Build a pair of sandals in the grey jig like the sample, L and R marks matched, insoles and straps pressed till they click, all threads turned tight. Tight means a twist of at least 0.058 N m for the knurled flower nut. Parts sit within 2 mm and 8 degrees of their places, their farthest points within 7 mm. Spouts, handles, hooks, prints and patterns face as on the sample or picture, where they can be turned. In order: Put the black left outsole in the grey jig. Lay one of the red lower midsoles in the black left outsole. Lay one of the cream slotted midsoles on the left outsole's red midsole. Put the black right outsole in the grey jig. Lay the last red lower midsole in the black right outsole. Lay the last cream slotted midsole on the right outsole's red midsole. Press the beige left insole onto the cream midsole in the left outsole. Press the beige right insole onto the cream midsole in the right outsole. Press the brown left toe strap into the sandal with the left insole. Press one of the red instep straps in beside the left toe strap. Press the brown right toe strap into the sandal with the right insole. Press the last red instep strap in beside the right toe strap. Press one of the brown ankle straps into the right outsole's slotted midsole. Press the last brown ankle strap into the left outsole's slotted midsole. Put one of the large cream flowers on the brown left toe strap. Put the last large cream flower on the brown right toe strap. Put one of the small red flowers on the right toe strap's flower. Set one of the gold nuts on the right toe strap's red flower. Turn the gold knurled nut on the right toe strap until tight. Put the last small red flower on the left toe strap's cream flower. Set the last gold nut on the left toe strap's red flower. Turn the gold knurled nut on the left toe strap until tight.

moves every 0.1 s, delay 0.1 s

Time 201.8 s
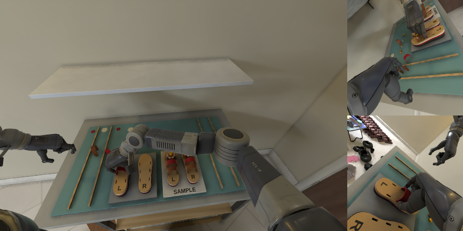C543 R440643320500600500401500489026t515519624i515573626m507545562r490542556l478542551e542585310 L379631329500600500415500447041t515491616i515415617m506457574r490460566l479461560e381597250

hold
hold
hold
hold
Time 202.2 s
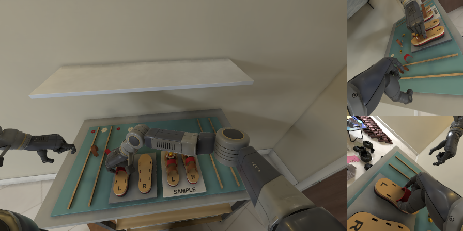C543 R440643320500600500401500489026t515519624i515573626m507545562r490542556l478542551e542585310 L379631329500600500415500447041t515491616i515415617m506457574r490460566l479461560e381597250

R501500498501500500500
R501502498502500501500
R501504499503500501500
R501505499
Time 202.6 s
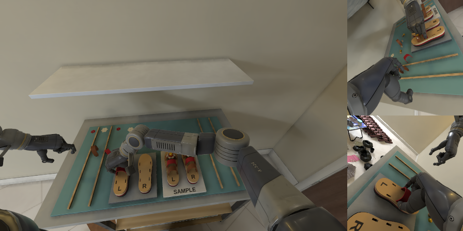C543 R440644319500600502401500488026t515519624i515573626m507545562r490542556l478542551e542585310 L379631329500600500415500447041t515491616i515415617m506457574r490460566l479461560e381597250

R500504498501500501500
R500503499
R501501499
hold
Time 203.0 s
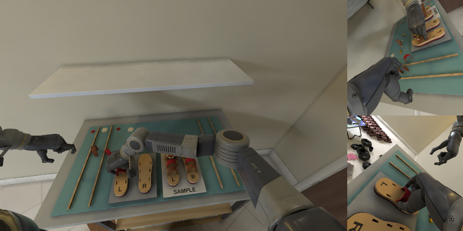C543 R440646320499600503401499488026t515519624i515573626m507545562r490542556l478542551e542586309 L379631329500600500415500447041t515491616i515415617m506457574r490460566l479461560e381597250

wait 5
Rt501511498i501489498
Rt499500500i500499500
Rt500499500i500501500
Rt500498500i500503500
Rt500497500i500503500
R501500499t500493500i500508500m500499503r500499502l500499501
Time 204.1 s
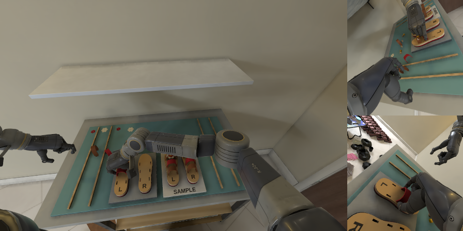C543 R440646320498600503401499488030t515516624i515576626m507545562r490542556l478542551e542586309 L379631329500600500415500447041t515491616i515415617m506457574r490460566l479461560e381597250

Rt500495500m500499506r501497503l501497503
Ri500504500r500499506l500499504
Rm500500506r500499504l501498504
Rm500500506r500500503l501499505
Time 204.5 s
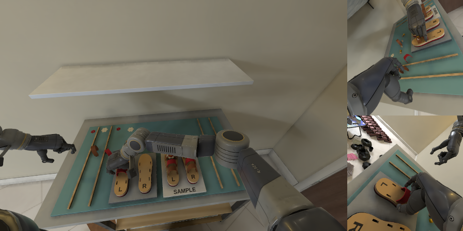C543 R440647320498600503401499488038t515511624i515583626m507544568r490540561l478540554e542586309 L379631329500600500415500447041t515491616i515415617m506457574r490460566l479461560e381597250

Rr500500502
Rr500500502l500501503
Rr500500502l500500502
Rm500500501r500500502
Rr500500502
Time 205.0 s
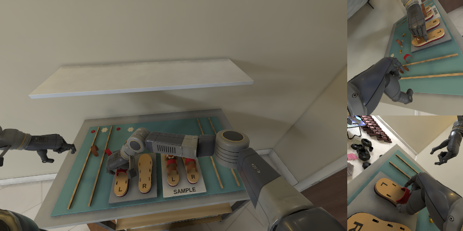C543 R440647320498600503401499488038t515510624i515583626m507544574r490540564l478539559e542586309 L379631329500600500415500447041t515491616i515415617m506457574r490460566l479461560e381597250

R501497499
R501493499
R502487499500501500500t500496500i500504500
R504482500500502500500
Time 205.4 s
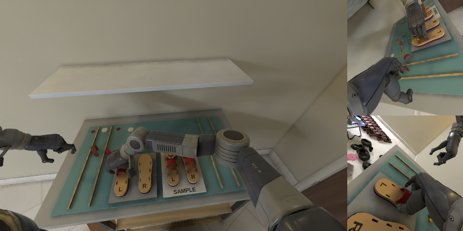C543 R440645320498600503401499489038t515510624i515583626m507544574r490540566l479539560e542586309 L379631329500600500415500447041t515491616i515415617m506457574r490460566l479461560e381597250

R507478501500504500500e507486505
R512477503500508500500
R519482506500512500500
R525488507500515500500
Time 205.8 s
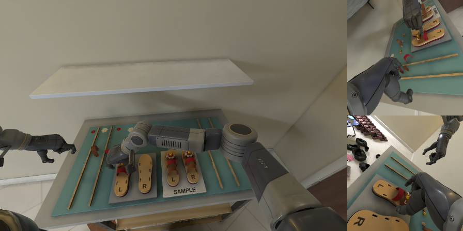C543 R444636321499600503400499498043t515507624i515587626m507544574r490540566l479539560e546581312 L379631329500600500415500447041t515491616i515415617m506457574r490460566l479461560e381597250

R527492508500517501500
R528495509500518501500e525492501
R529497509499518500500
R529497509499518500500
